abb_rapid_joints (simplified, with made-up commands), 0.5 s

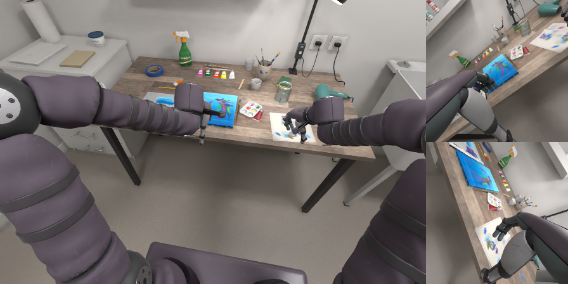R joints -15 27 -23 114 -113 -3 69, 665 -224 111, 12 -23 -97, 87 50 -1, 69, tips 15 -4 140, 24 80 141, 6 79 141, -9 32 70, -22 31 63. L joints 13 16 27 129 -90 30 85, 578 136 158, 0 0 -100, -100 0 0, 114, tips 15 24 137, 21 -109 141, 4 -109 140, -13 -110 136, -28 -111 118. Torso joints 424. Camera 49 13 715, 64 11 -76, 17 -99 0
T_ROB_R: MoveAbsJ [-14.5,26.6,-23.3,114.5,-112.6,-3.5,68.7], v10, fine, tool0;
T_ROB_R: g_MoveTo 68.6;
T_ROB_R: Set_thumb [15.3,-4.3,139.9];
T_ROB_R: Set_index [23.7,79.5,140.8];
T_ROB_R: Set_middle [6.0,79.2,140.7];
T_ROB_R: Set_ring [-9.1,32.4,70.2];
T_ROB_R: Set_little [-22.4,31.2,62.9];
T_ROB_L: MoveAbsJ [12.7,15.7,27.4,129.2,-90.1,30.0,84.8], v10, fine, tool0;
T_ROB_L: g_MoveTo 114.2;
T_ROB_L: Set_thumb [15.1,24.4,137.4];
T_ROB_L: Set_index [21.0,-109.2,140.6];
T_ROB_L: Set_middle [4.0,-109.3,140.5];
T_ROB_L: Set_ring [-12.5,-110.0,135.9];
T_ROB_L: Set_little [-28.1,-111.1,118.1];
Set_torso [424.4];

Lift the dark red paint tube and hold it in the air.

T_ROB_R: MoveAbsJ [-18.6,52.3,-33.7,75.6,-124.6,-33.6,71.6], v400, fine, tool0;
T_ROB_R: g_MoveTo 39.9;
T_ROB_R: Set_thumb [15.3,12.7,139.7];
T_ROB_R: Set_index [23.7,68.7,140.8];
T_ROB_R: Set_middle [6.0,68.3,140.7];
T_ROB_R: Set_ring [-9.1,32.4,70.1];
T_ROB_R: Set_little [-22.7,31.4,63.5];
T_ROB_L: MoveAbsJ [12.7,15.6,27.4,129.2,-89.9,29.9,84.7], v10, fine, tool0;
